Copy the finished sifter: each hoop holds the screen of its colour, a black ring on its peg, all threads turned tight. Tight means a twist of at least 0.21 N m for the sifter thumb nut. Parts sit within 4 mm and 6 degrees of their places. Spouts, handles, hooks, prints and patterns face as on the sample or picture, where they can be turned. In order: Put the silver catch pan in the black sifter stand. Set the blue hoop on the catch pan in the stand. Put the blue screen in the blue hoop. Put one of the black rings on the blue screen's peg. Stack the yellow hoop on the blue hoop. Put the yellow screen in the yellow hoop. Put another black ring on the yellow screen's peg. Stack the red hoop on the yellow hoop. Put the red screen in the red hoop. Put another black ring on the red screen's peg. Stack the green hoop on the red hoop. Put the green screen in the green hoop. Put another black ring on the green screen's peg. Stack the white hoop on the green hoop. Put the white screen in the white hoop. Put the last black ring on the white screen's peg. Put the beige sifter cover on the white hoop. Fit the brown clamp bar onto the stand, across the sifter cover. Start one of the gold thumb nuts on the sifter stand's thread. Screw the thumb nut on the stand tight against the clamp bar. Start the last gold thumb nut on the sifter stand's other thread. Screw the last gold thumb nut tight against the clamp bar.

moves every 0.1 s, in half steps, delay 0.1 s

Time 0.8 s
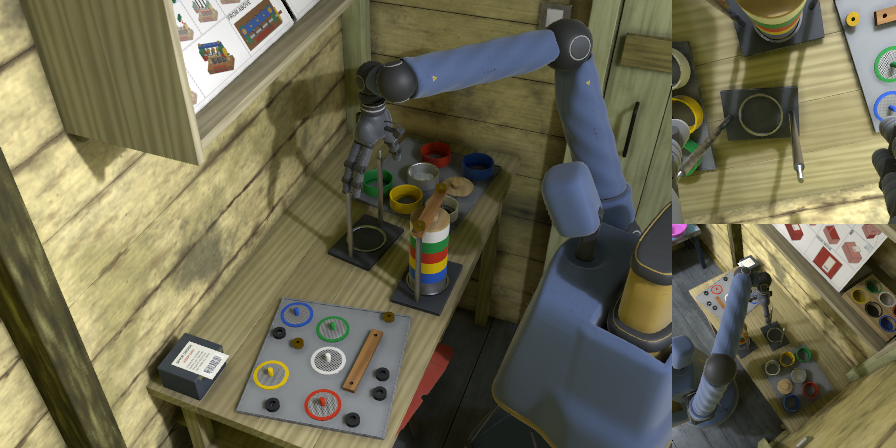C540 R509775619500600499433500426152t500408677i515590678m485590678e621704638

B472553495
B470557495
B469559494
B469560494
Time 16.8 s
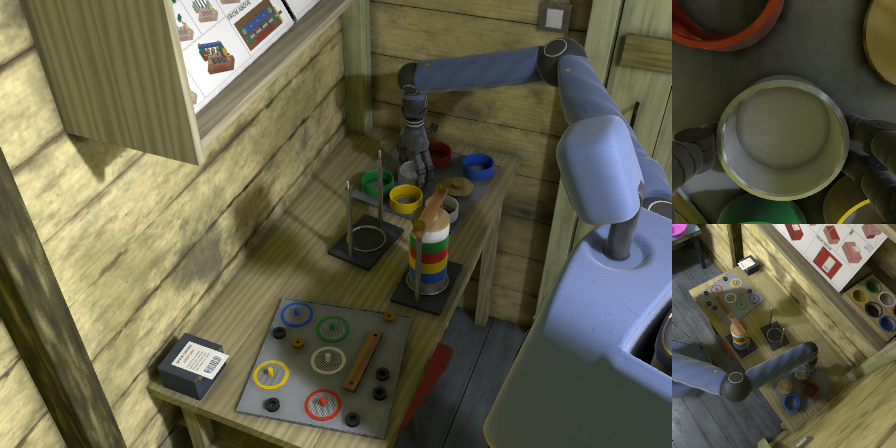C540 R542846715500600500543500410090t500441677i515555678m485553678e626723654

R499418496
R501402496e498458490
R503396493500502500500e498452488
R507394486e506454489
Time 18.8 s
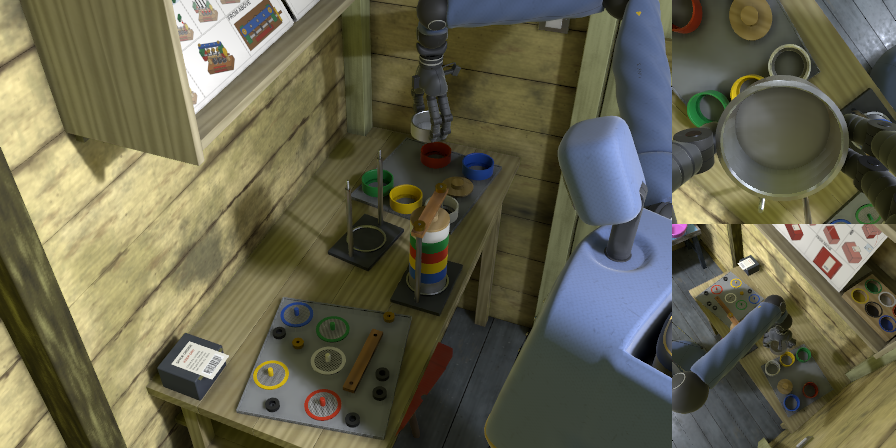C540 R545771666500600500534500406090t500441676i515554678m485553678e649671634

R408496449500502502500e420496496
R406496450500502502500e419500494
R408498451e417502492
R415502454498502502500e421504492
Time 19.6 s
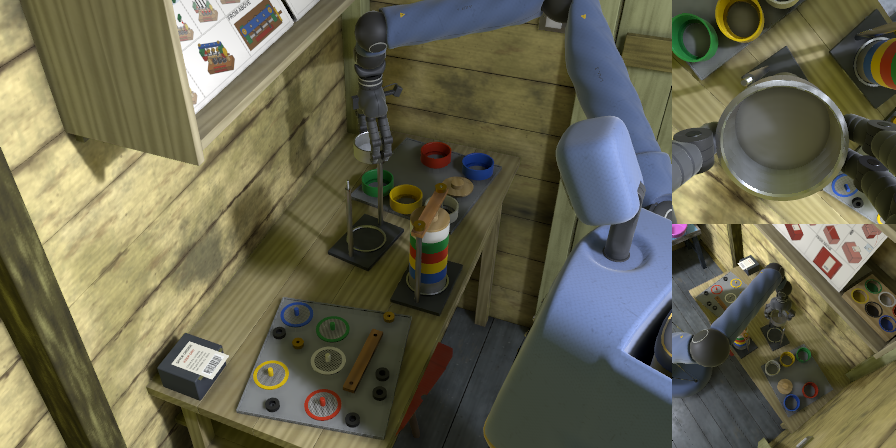C540 R507773647500600500531500405090t500441676i515554678m485553678e614670630

R493516493
R501508496
R501500496
hold
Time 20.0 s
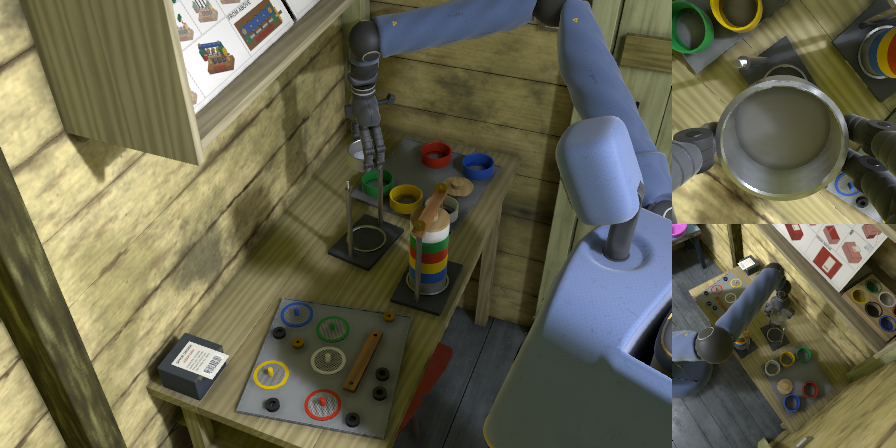C540 R504778646500600500531500405090t500441676i515554678m485553678e611672631

hold
R497512495
R496530491
R496552491
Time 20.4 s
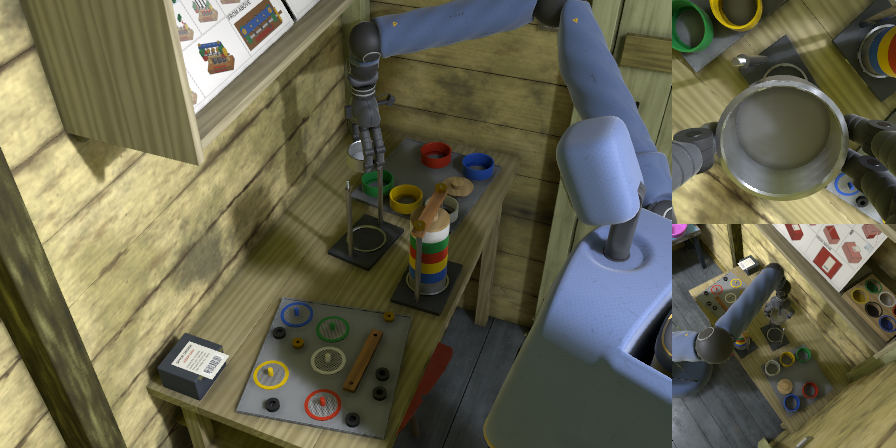C540 R504779645500600500531500405090t500441676i515554678m485553678e611673632

R494568491e485536517
R496584493e484544520
R499592494e484552524
R501596496e485558526
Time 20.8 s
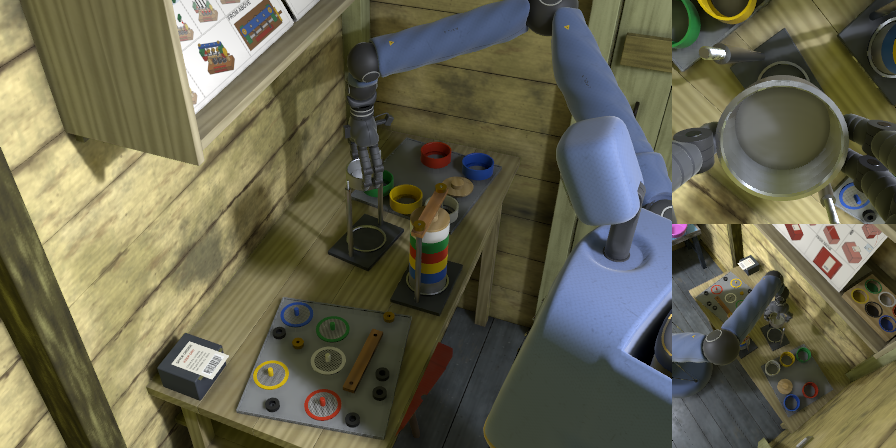C540 R503794644500600500531500405090t500441676i515554678m485553678e608680635

R502596498e485558526
R501596496e484558524
R501594496e484564524
R501588496e492582530
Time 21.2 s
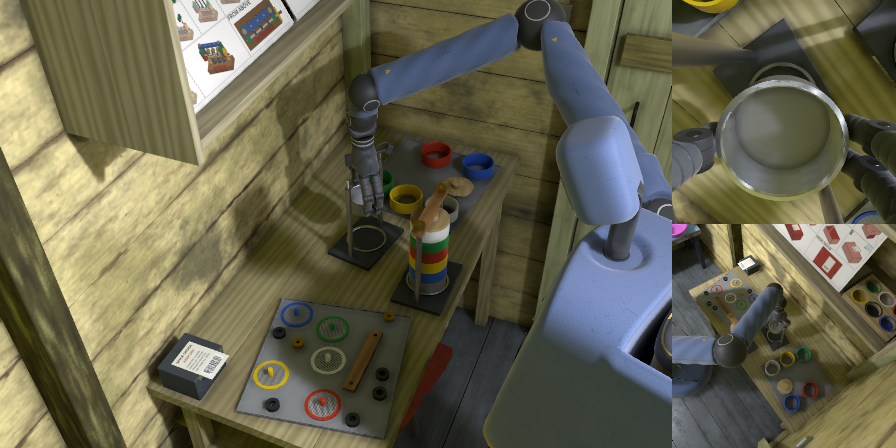C540 R503817644500600500531500405090t500441676i515554678m485553678e605692640

R502578498e495578527
R504568497e491560518
R501552496e490542510
R499534496
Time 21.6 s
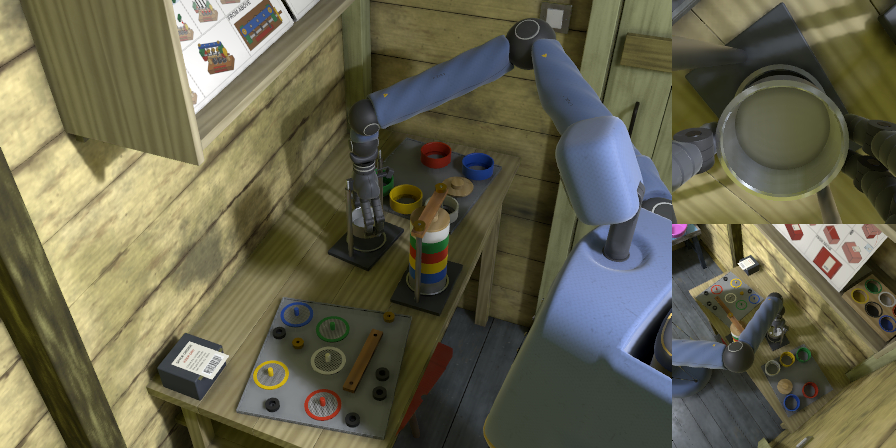C540 R503835644500600500531500405090t500441676i515554678m485553678e603706645

R500518498
R502506498
R502500498
hold
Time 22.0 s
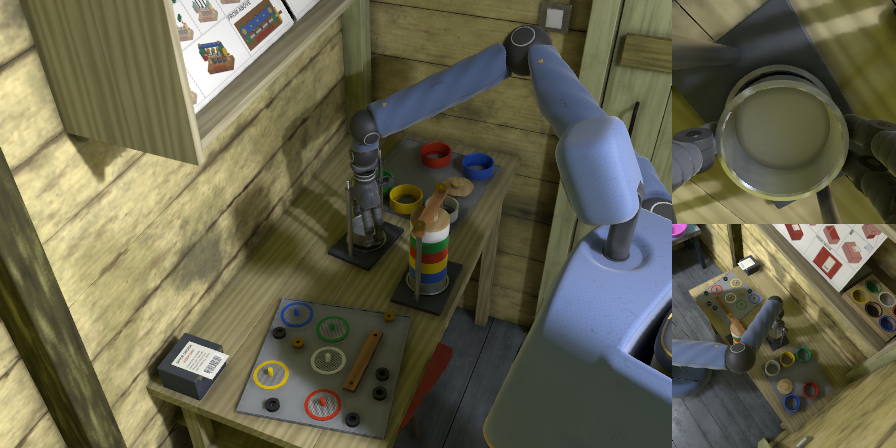C540 R503841644500600500531500405090t500441676i515554678m485553678e602710646

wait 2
R500498498
R498502500
R498504500
R500504500
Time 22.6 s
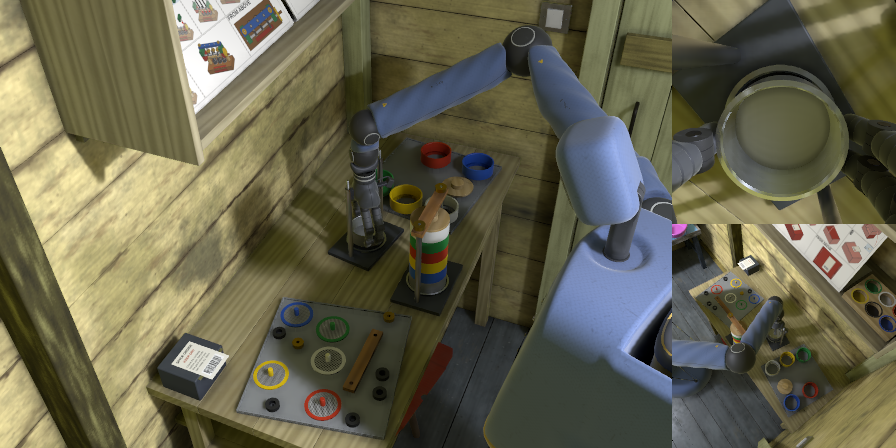C540 R503842644500600500531500405090t500441676i515554678m485553678e602710646

R500504498
R500504498
R499504496
R501506496
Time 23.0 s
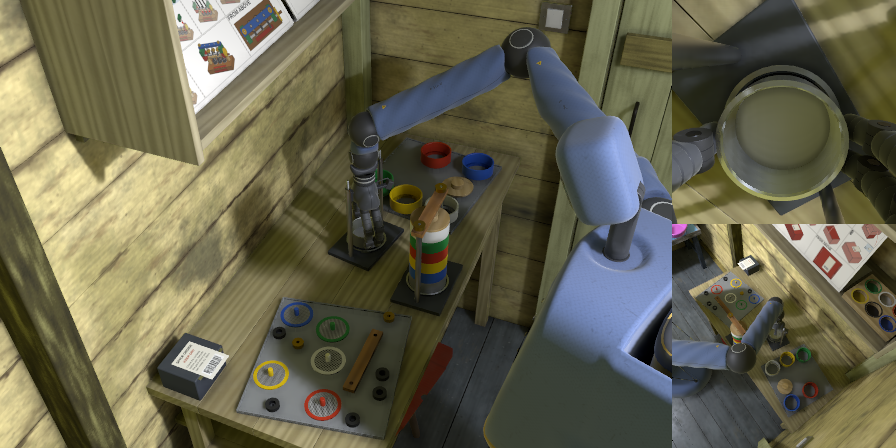C540 R502844645500600500531500405090t500441676i515554678m485553678e601712646

R502506498
R500506498
R500506498
R499506496
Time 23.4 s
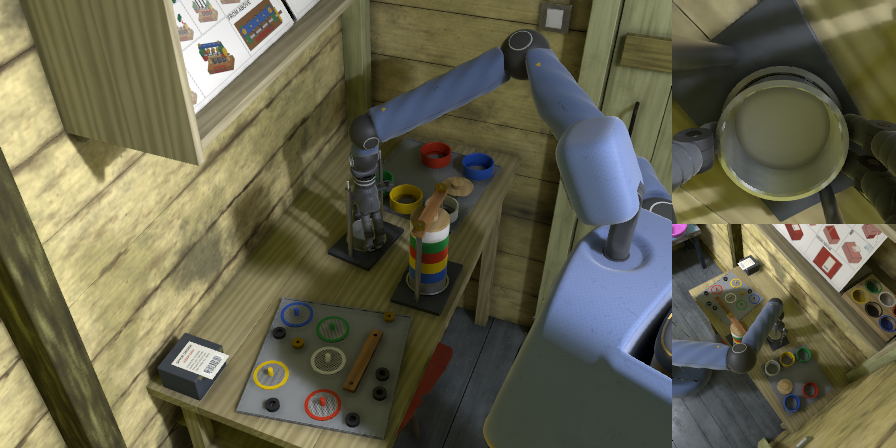C540 R502846645500600500531500405090t500441676i515554678m485553678e601713646

R499496496
hold
hold
R502496498
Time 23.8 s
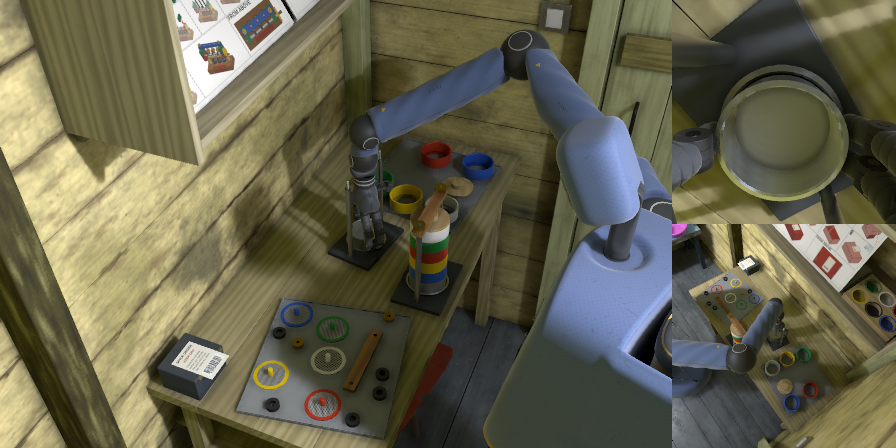C540 R502846645500600500531500405090t500440676i515554678m485553678e601713646

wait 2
Rt500507500i500495500m500495500
R499498496500498500500t500501500i500499500m500499500
Rt500498500i500501500m500501500
R500494498t500497500i500503500m500503500
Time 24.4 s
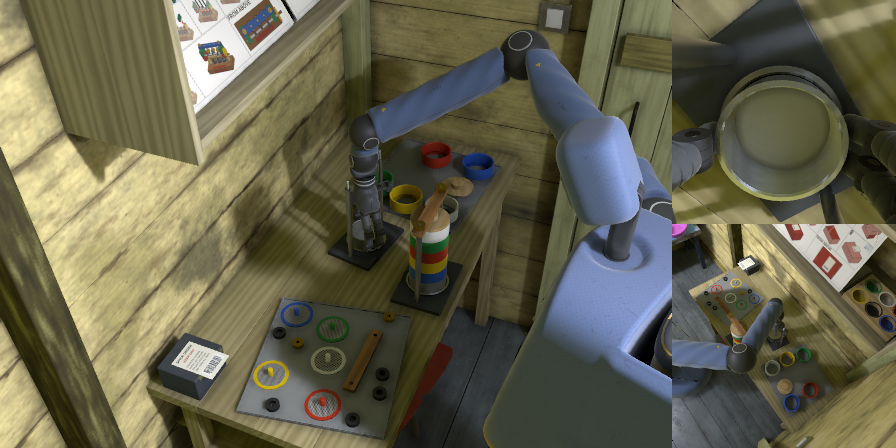C540 R502846645500600500531500405091t500440676i515554678m485553678e601713646

R502480498500502500500t500497500i500504500m500504500
R502462498t500493500i500509500m500510500
R500438498t500496500i500507500
R500416498t500501500i500503500m500504500
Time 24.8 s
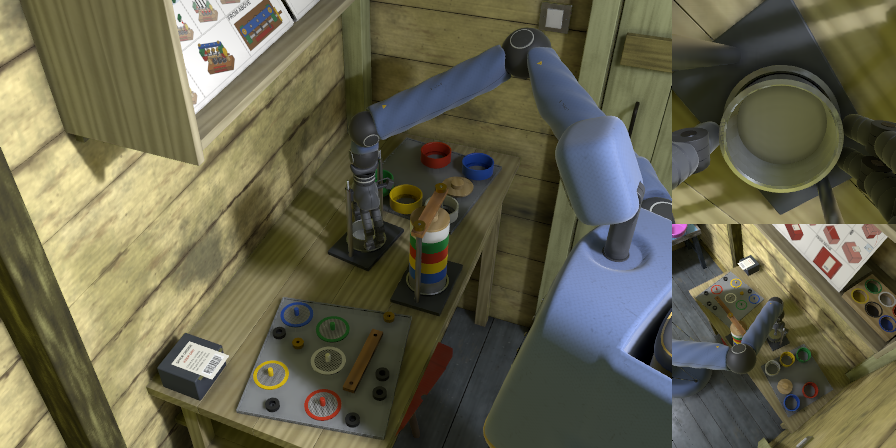C540 R503842645500600500531500405100t500435676i515559678m485558678e602711646

R499402496t500503500m500501500e509448486
R500394498e509440482
R498392498
R500390498
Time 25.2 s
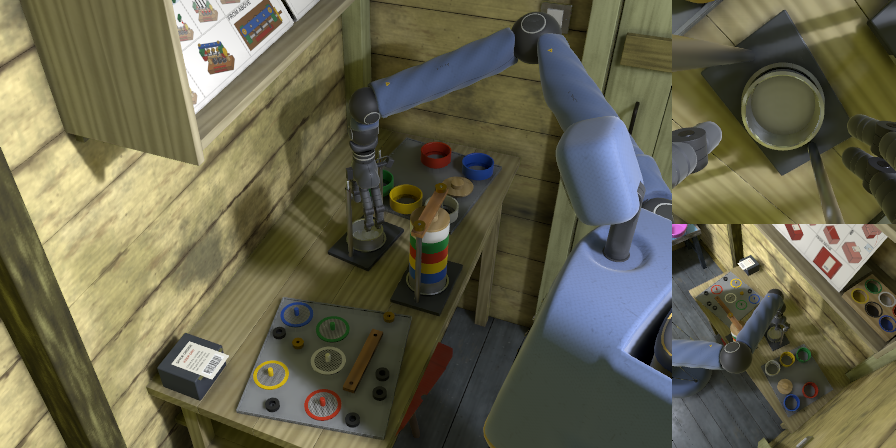C540 R503822645499600500531500405104t500436676i515563678m485563678e606699643

R500392498
R500394498e503448477
R500392498e502442471
R502392500e502426461
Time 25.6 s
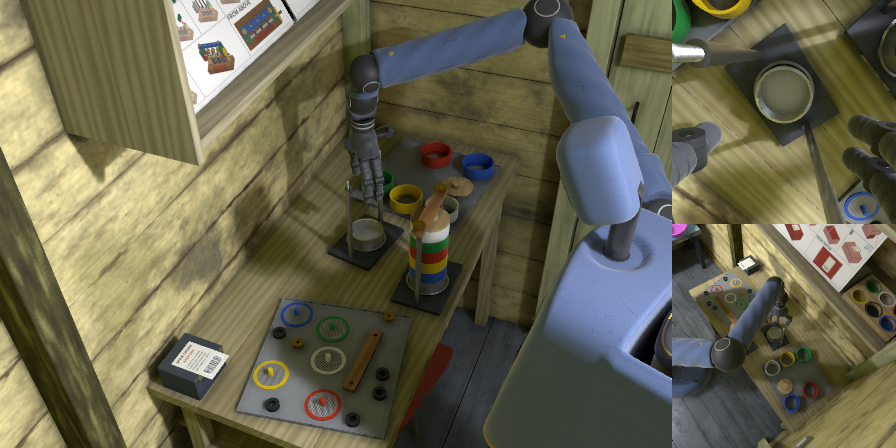C540 R503798645499600500531500405104t500436676i515562678m485563678e609687639

R516402509e511430463
R534410526
R556440546
R572466561
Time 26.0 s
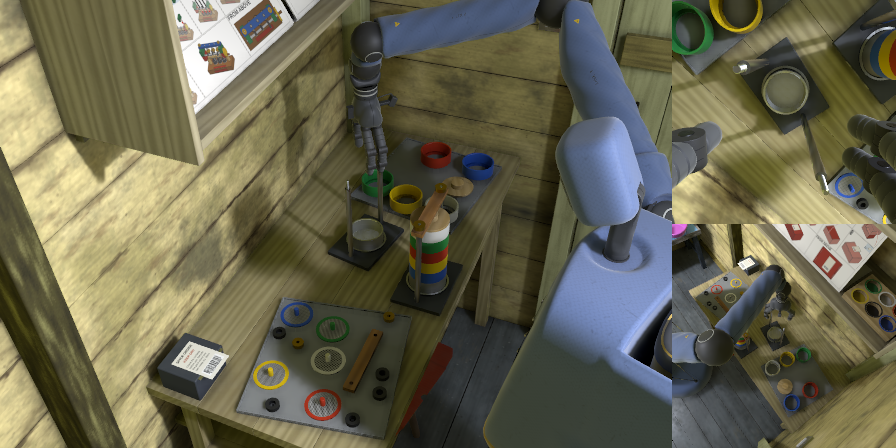C540 R506777647499600500531500405104t500436676i515562678m485563678e614673632

R579492566e558502513
R578506564
R578514560
R578524560
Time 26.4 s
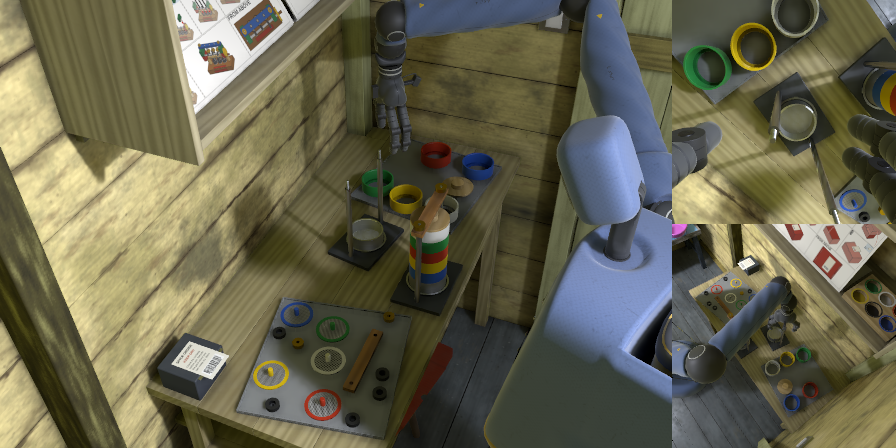C540 R523774662499600499531499405104t500436676i515562678m485563678e629672635

R576534560e548524517
R574540561
R571542557
R570548555
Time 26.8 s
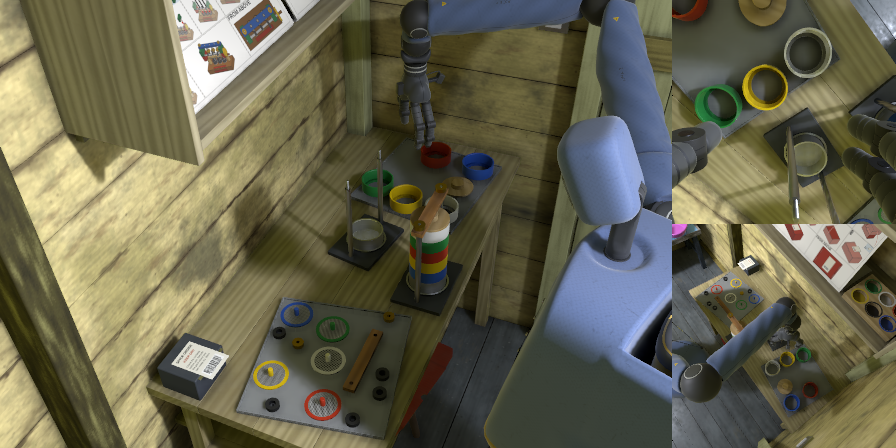C540 R540781676499600499531499405104t500436676i515562678m485563678e642678638

R568552553
R566554554
R568556553
R566554552502502500500
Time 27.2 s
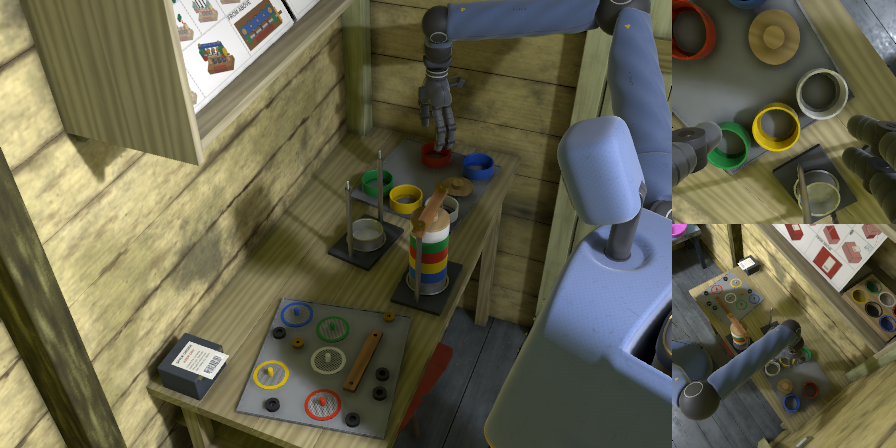C540 R556794689499600499531499405104t500436676i515562678m485563678e652686642

R568554552
R568554552
R566554554
R566556554
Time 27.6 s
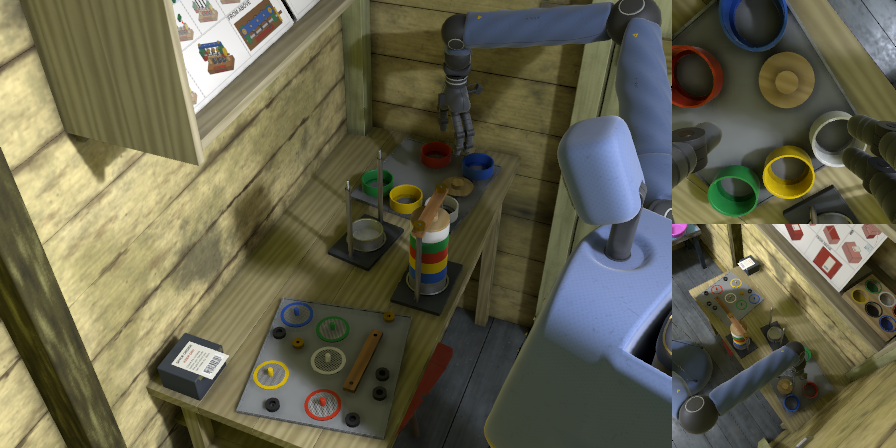C540 R571807701499600499530499405104t500436676i515562678m485563678e661695645

R566556552502500498500e526562517
R565554550e530568516
R561558547
R551558541e515554511
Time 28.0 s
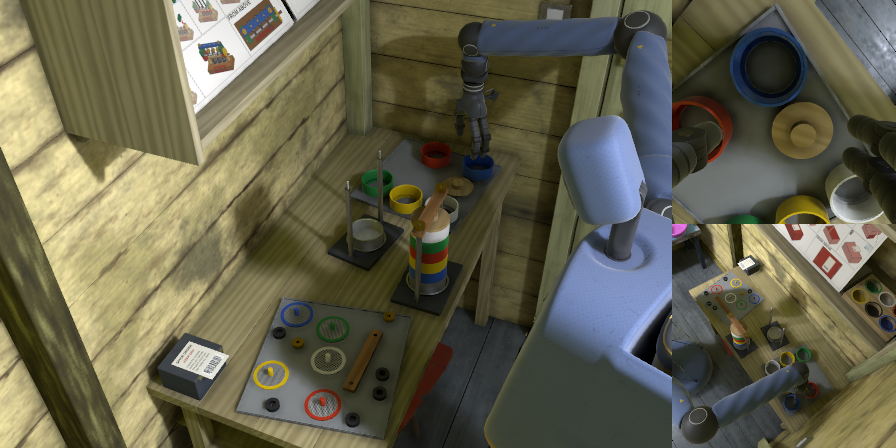C540 R585820714500600499530499405104t500436676i515562678m485563678e668707648

R536554527e513558512
R524546516
R511534506
R504522499
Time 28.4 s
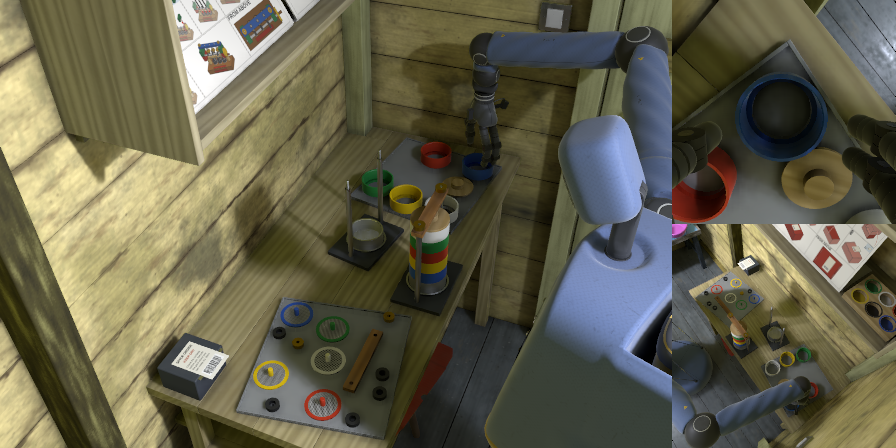C540 R594833721500600499530499405104t500436676i515562678m485563678e671717650

R499508496
hold
hold
R499502496
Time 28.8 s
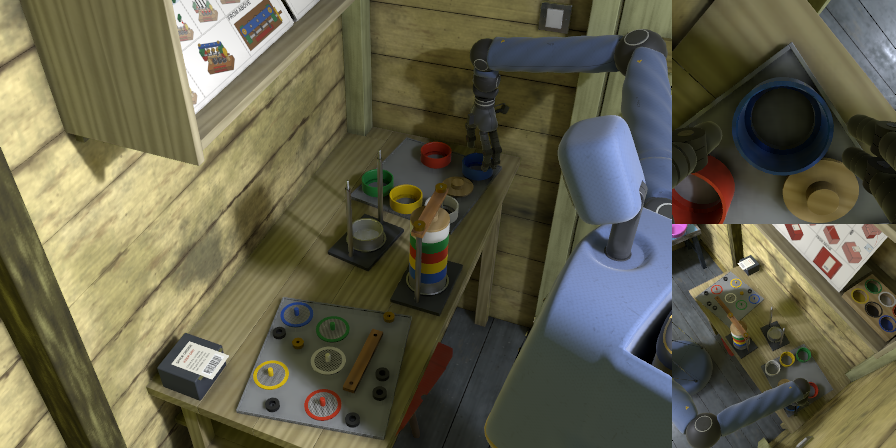C540 R594836721500600499530499405104t500436676i515562678m485563678e671719651

R495506497
R494510499
R495514497e493522506
R499518496e497532507
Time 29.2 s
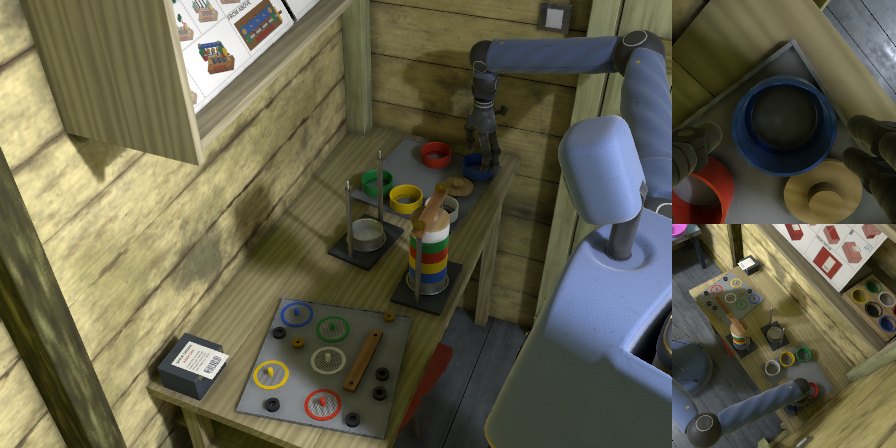C540 R594838722500600499530499405104t500436676i515562678m485563678e670719651

R500518498e499528504
R500518498
R499516496502500500500
R499512496
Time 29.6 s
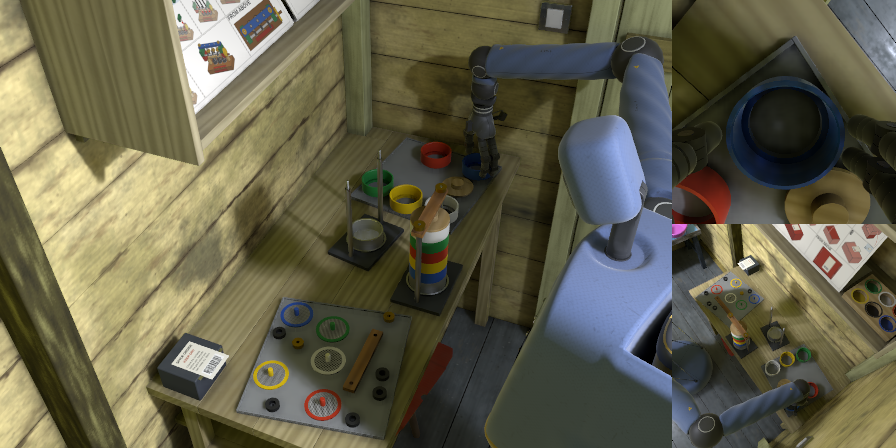C540 R593843722500600499530499405104t500436676i515562678m485563678e671724652

R499506496t500504500i500495500m500495500
R499502496t500505500i500494500
Ri500494500m500495500
R502498498t500503500i500494500m500495500
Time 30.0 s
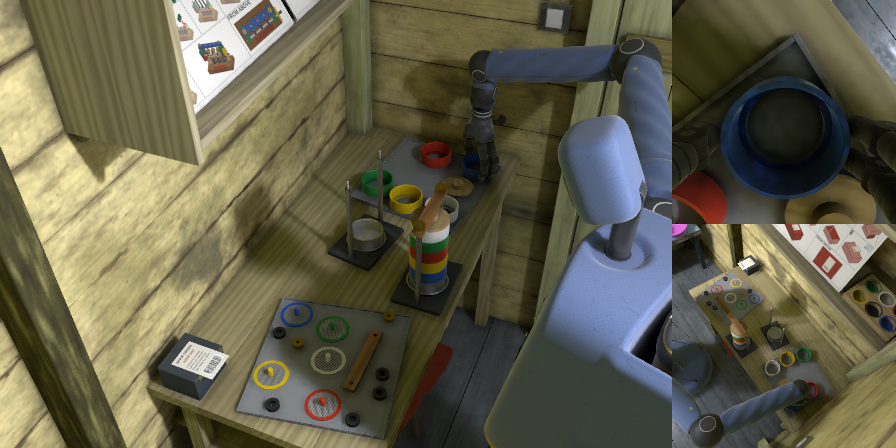C540 R593846722500600500530500405098t500439676i515559678m485560678e670725652

Ri500499500m500495500
Rt500497500m500495500
Rm500495500
Rt500504500i500496500m500497500
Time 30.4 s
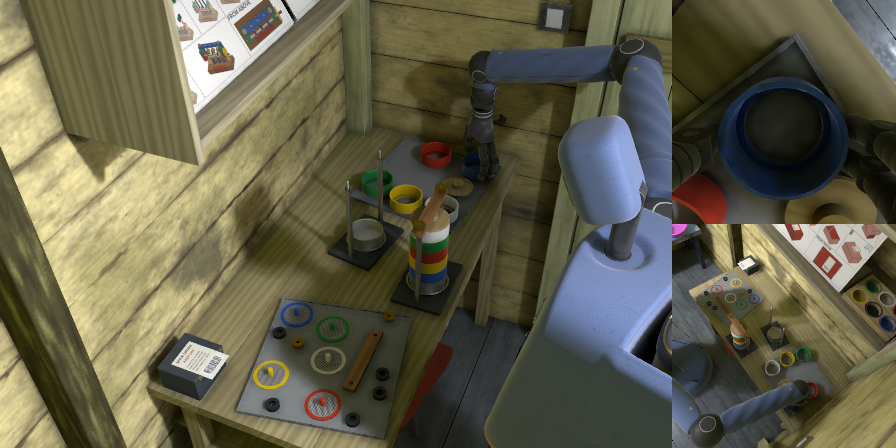C540 R593846722500600500530500405094t500440676i515557678m485555678e671725652

Rt500511500i500492500m500494500
Rt500515500i500489500m500492500
Rm500491500
R499492496t500514500i500489500m500489500
R499478496
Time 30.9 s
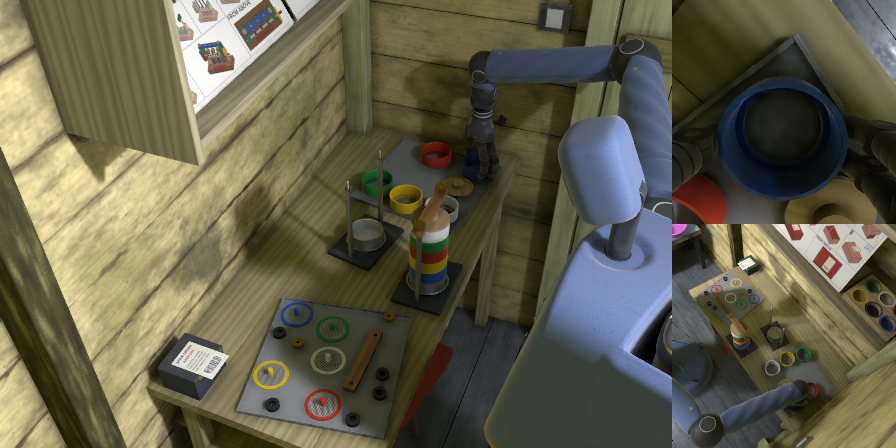C540 R593846722500600500530500405091t500441676i515555678m485553678e671725652

R499460496
R498434492
R495414485
R487408466e505468493
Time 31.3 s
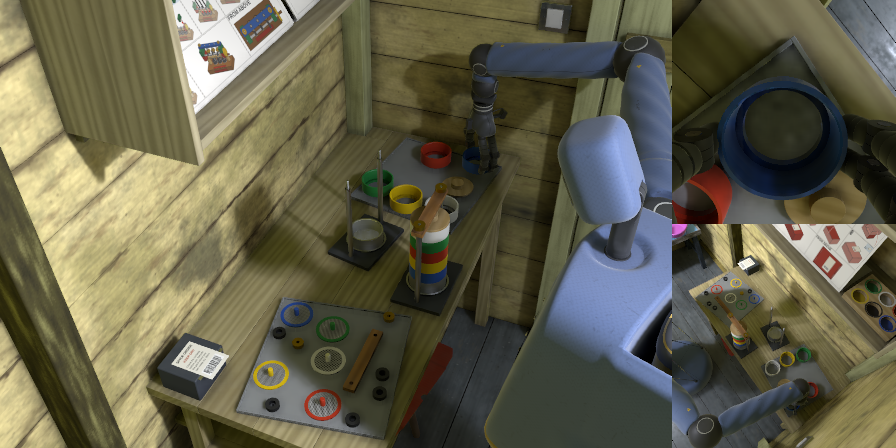C540 R593838721500600500530500405090t500441676i515554678m485553678e672723651

R479412447e508464490
R471420430e510468490
R467430419
R466438415
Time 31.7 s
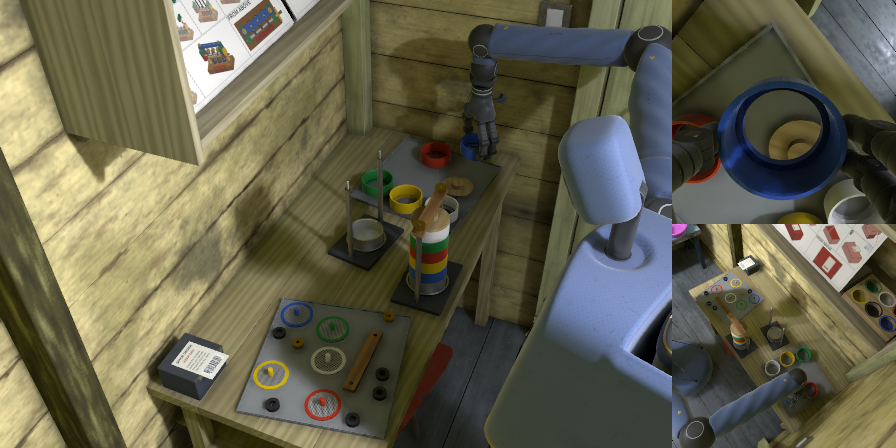C540 R589819711500600501530501405090t500441676i515554678m485553678e677714648

R464440411498500500500e503476493
R464440411e496456489
R464440411e487438484
R463440410e486438482
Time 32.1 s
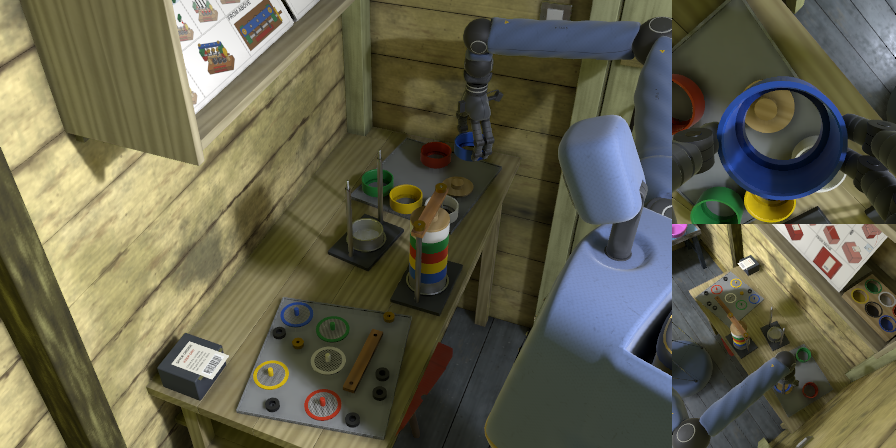C540 R581807692500600501530502405090t500441676i515554678m485553678e679707646

R463440410e487454486
R463440410e485452485
R464442411e480442482
R463440410e480450484
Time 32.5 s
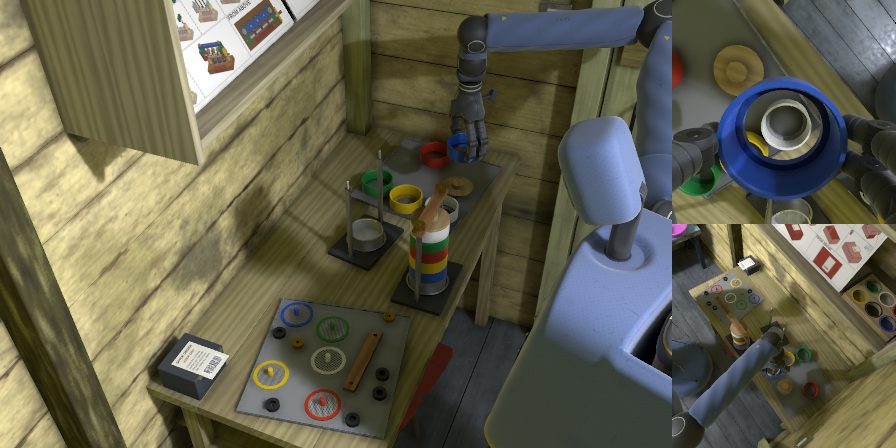C540 R573794673500600502530502405090t500441676i515554678m485553678e676694642

R461442410e476446480
R454444415e464436475
R443444420e455442479
R428450429e440456488
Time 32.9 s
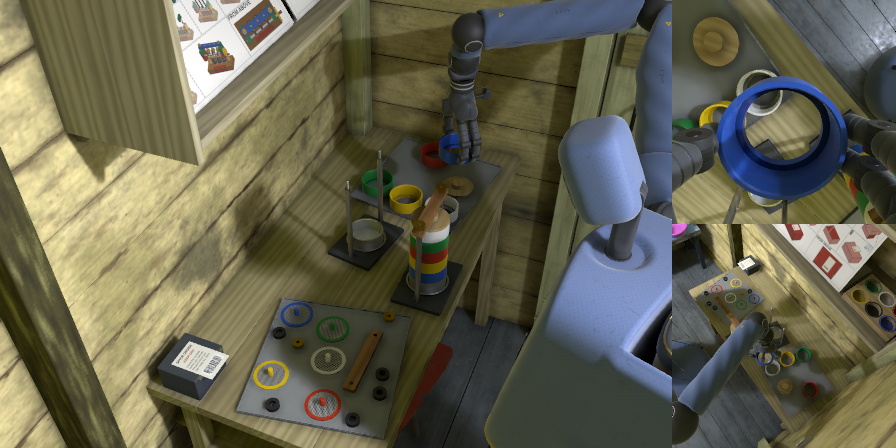C540 R565782654500600502530501405090t500441676i515554678m485553678e670680636

R417458441e427466492
R406466458e415472493
R399474474e409476492
R393482487498500502500e403484493
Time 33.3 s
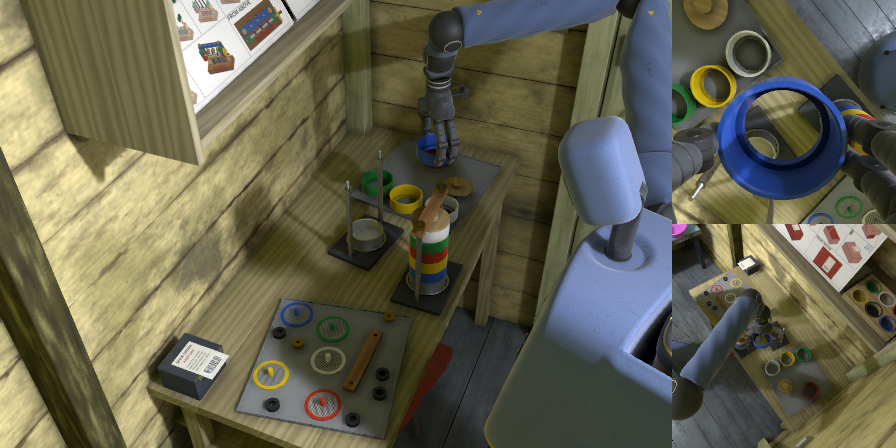C540 R547773642501600501530501405090t500441676i515554678m485553678e653671633

R394492499e399492494
R395498507
R396506511
R400524512
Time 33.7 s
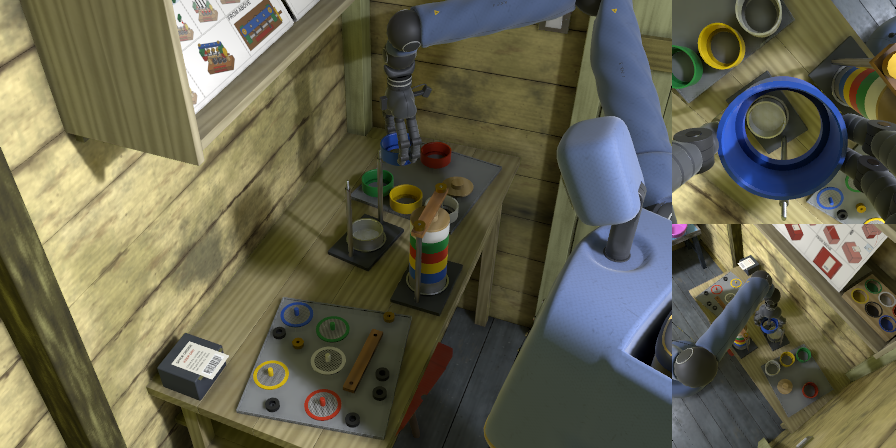C540 R523771642501600500530500405090t500441676i515554678m485553678e630667631

R412544510
R438570507e433540512
R468590504e459548521
R490602500e481570537
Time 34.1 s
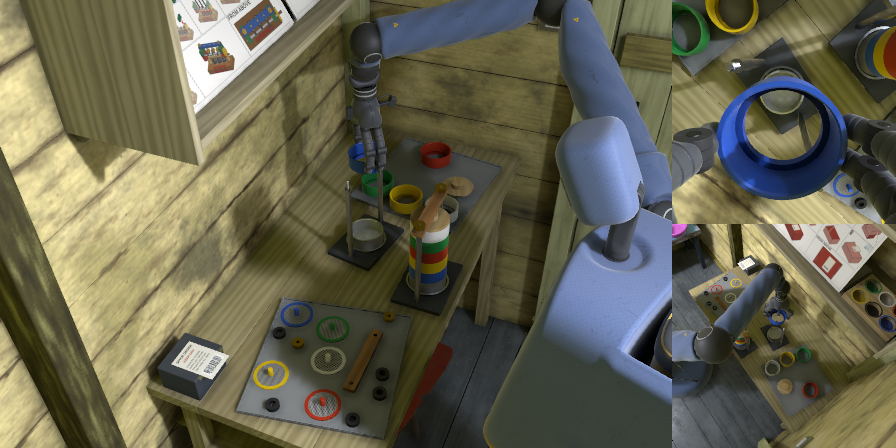C540 R504781645501600500530499405090t500441676i515554678m485553678e610672631

R500606498
R504606499
R501604496
R501600496
